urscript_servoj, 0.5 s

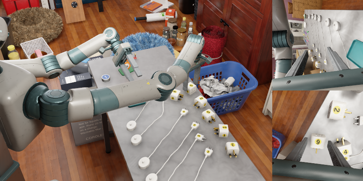R joints 76 39 -61 44 68 -96 -67, 753 -517 44, 0 1 -100, -92 39 1, 68. L joints 61 -14 -42 62 93 -87 41, 539 -314 174, -49 -76 -43, 5 47 -88, 65. Torso joints 641. Camera -546 -887 1151, 67 35 -65, 45 -89 -2
servoj([1.3263, 0.6883, -1.0643, 0.7653, 1.1931, -1.6670, -1.1619]) # right
rq_move(119) # right
servoj([1.0574, -0.2478, -0.7369, 1.0754, 1.6242, -1.5157, 0.7174]) # left
rq_move(126) # left
set_torso([0.641])

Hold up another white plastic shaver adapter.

servoj([1.2968, 0.6827, -1.0602, 0.7571, 1.1875, -1.6353, -1.1656]) # right
